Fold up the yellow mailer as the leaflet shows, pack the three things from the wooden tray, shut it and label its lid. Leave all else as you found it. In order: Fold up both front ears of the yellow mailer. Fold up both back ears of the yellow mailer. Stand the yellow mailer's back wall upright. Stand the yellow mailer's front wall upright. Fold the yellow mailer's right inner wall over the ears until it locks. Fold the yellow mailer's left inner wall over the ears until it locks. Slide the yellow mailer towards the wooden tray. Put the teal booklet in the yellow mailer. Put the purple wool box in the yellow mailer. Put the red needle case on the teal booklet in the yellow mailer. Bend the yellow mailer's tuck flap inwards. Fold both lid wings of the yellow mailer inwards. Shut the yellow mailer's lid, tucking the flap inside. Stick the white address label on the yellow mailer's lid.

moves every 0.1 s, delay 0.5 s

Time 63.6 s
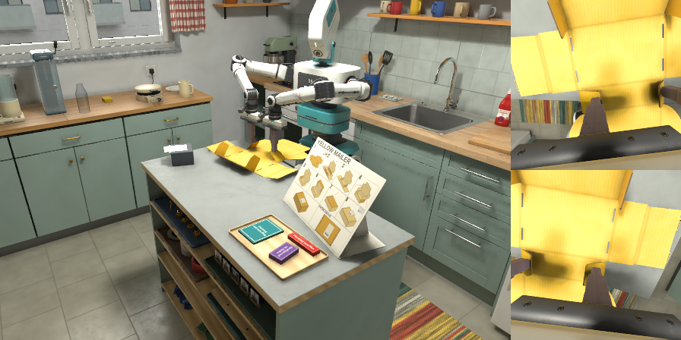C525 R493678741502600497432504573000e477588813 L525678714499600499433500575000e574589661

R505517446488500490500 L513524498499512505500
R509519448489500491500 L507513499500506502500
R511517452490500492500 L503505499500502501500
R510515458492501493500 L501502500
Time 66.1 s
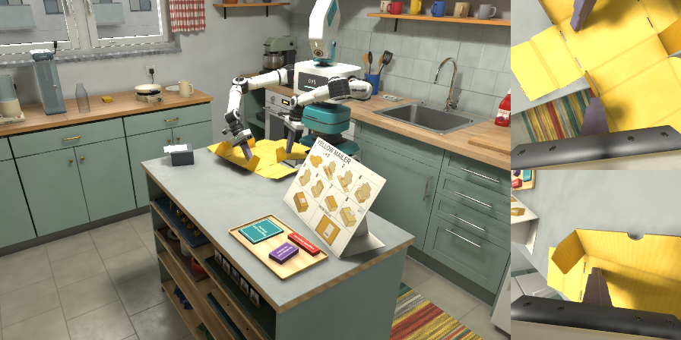C525 R496692687539582457445558560000e478615787 L540682711487599502464493593000e587587651

L481495482506500493500
L481499482506500493500
L481502482505500493500
L483506483505500494500
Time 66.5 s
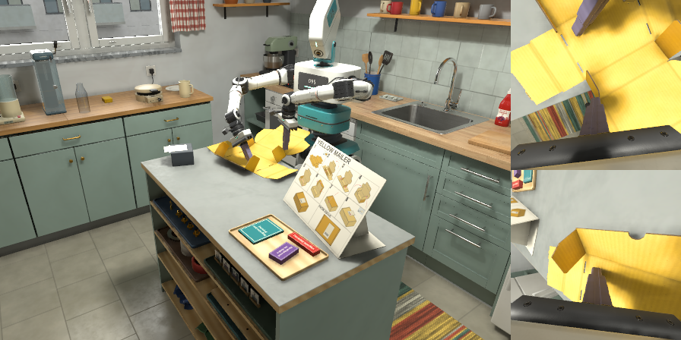C525 R496692686538582456445558560000e478615787 L535676706499599513464487593000e589588649

L486509485504500494500
L489511487503500494500
L491512489502500495500
L496511493501500497500
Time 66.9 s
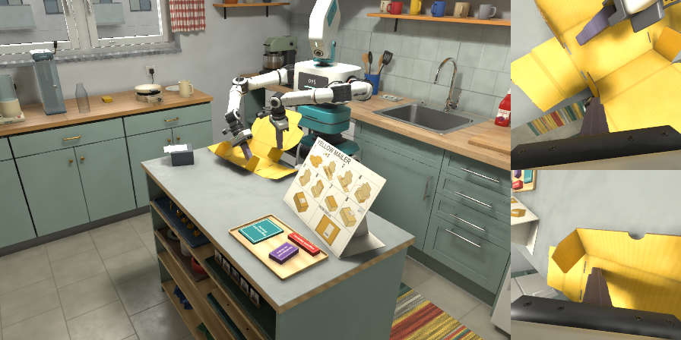C525 R496692686538582456445558560000e478615787 L527673700510597524463481591000e586593650

L500509496
hold
L499502499
hold
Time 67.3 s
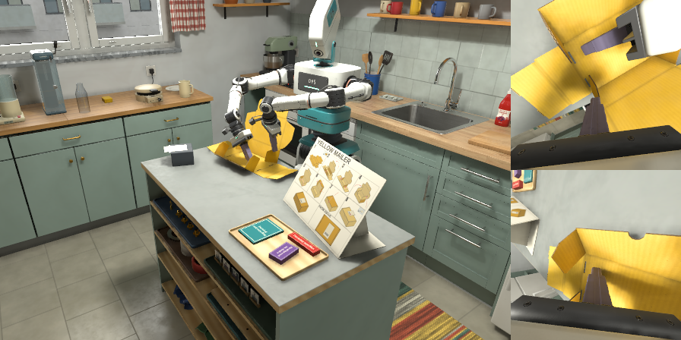C525 R496692686538582456445558560000e478615787 L522675695517594531462477590000e581598653

hold
hold
hold
hold
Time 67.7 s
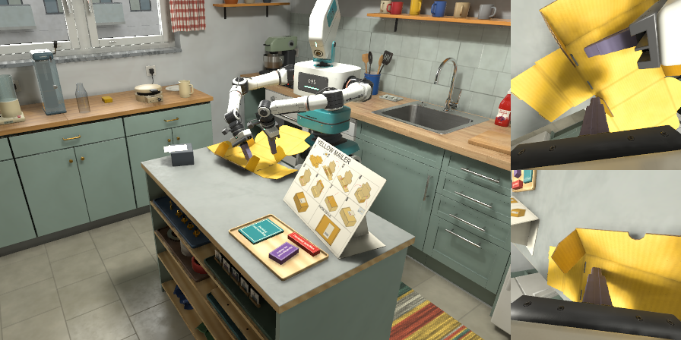C525 R496692686538582457445558560000e478615787 L522677694518593531462478590000e580599654

hold
L499501499
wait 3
L500490498
L500481498499499500511
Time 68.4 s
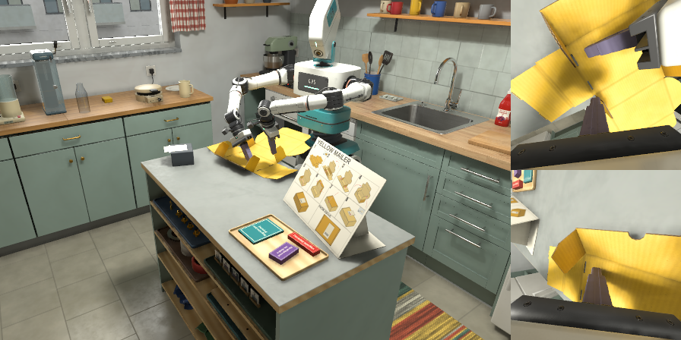C525 R496692686538582457445558560000e478615787 L522677694518593530462478590000e580599654

L502483502494496503500e507480497
L505491507490493506521e510476496
L506495509488492507500
L506495509488491507509
L506496510488491507500
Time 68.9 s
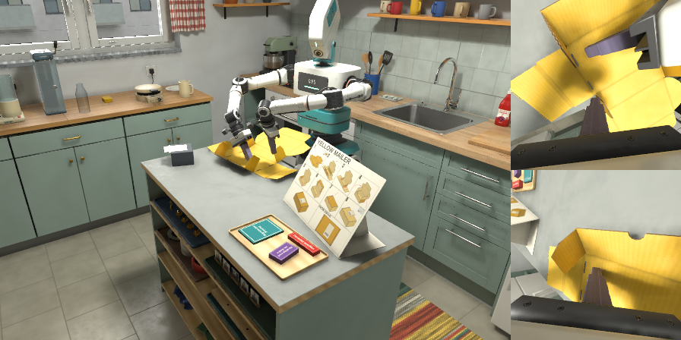C525 R496692686538582457445558560000e478615787 L522674693518594530461478590000e581597653

L507497510488492507504
L509499510488492508500
L510501510489493510500
L511504510490494511500
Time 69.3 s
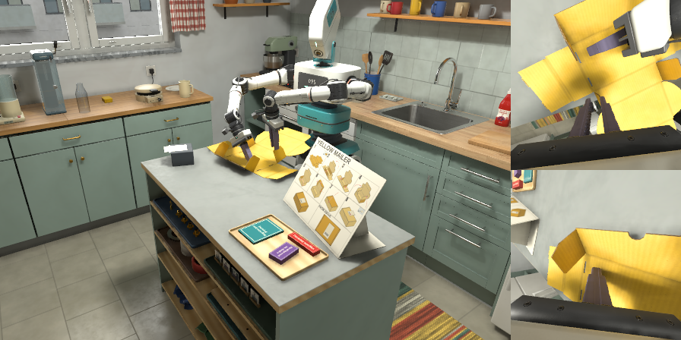C525 R496692686538582457445558560000e478615787 L524670697507598517454488588029e585587652

L511506511490494511500
L511506511489494511500
L511507510489494511500
L507513506490495511500e479493524
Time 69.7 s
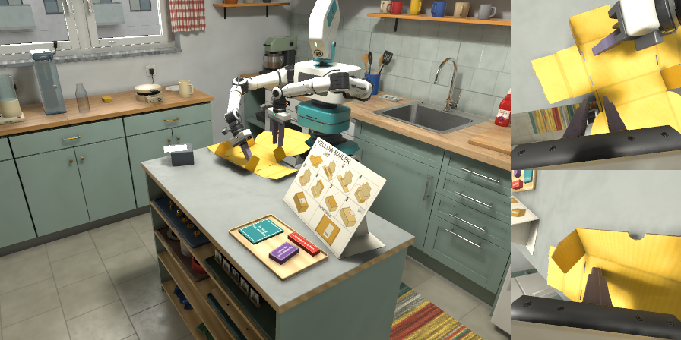C525 R496692686538582457445558560000e478615787 L527669701494600499444498583034e586577655

L502519501492496510500e477503523
L497523496494498508500e480511515
L493524493496499505500e484515509
L494518494498500503500
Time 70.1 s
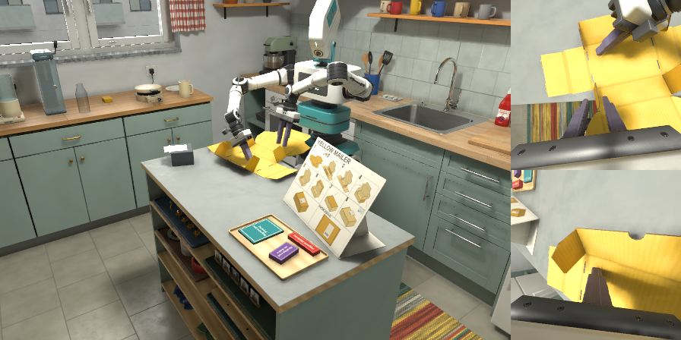C525 R496692686538582457445558560000e478615787 L532671706477596481437500578034e581571663

L497509497
L499504498499500501500
hold
L499501499
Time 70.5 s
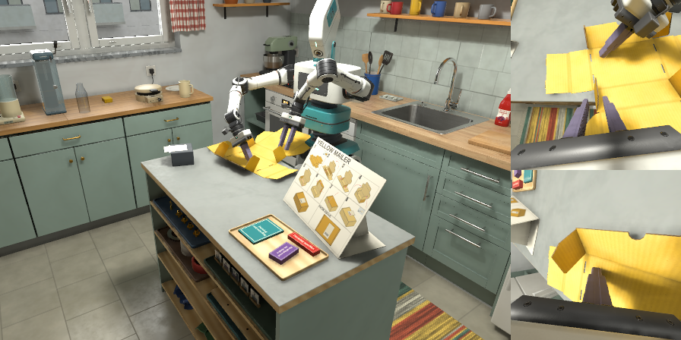C525 R496692686538582457445558560000e478615787 L533679706465589470434500575034e572574670

hold
hold
L501500499500500499478
L501500498500500499466
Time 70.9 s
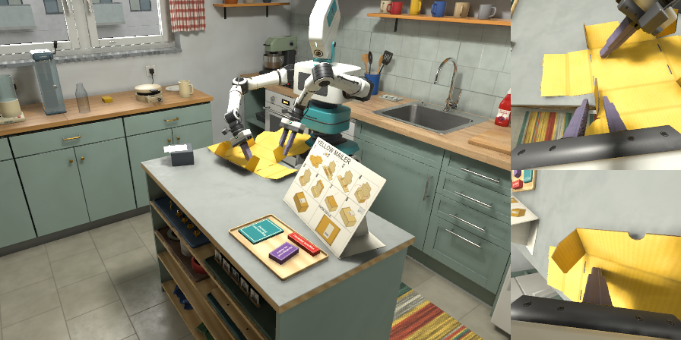C525 R496692686538582457445558560000e478615787 L532683705463587468434500575034e571576670

hold
L500501499
hold
hold
hold
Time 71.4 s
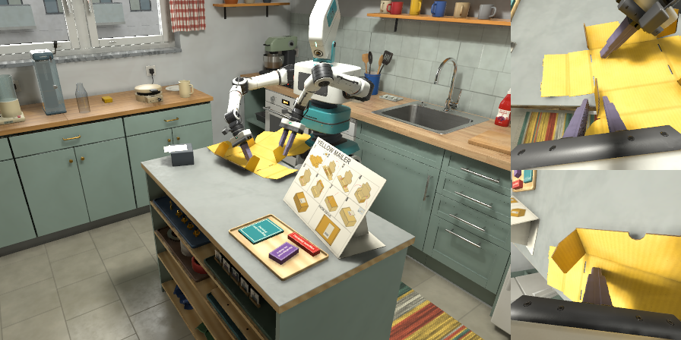C525 R496692686538582457445558560000e478615787 L532683704464587468434500575034e571576670

L500500499501500500500
L498498497503500497500
L496496495506500493500
R502508502 L494495492508500491500
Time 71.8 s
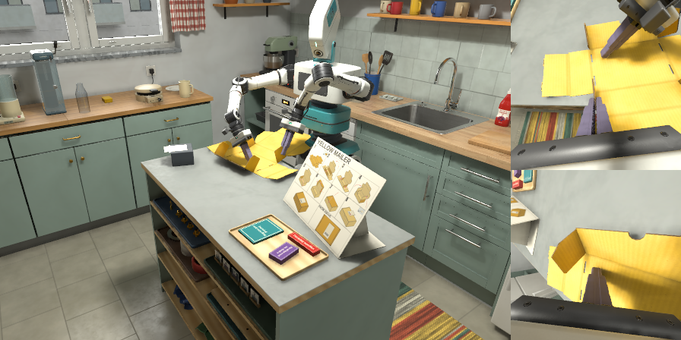C525 R496692686538582457445558560000e478615787 L532683704464587468434500575002e571576670

L491495490508500491500
L488495489509500490500
L486495488509499489500
L484497487510499490500
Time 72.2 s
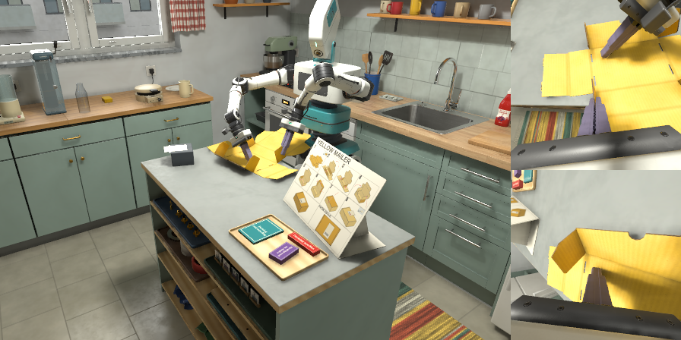C525 R496692686538581457445558560000e478615787 L531683704468590471434500575002e574575667

L483499486509499490500
L482501485509499490500
L482504485509499490500
L484507486508499491500
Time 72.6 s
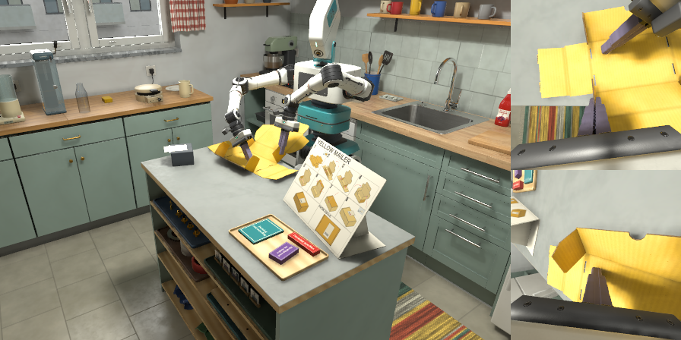C525 R496692686538581456445558560000e478615787 L529681701485598487434500575002e581577659

L486508488507499492500
L488509491505499494500
L490508493503499496500
L493507495501499499500
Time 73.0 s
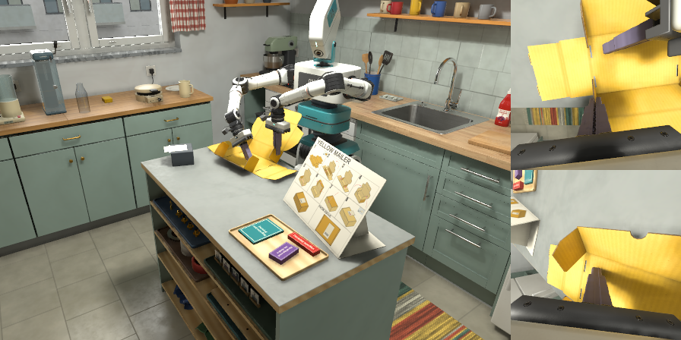C525 R495692686538582456445558560000e478615787 L525680697506600505434500576003e579587657

L495506496499499501500
hold
L496506497
hold
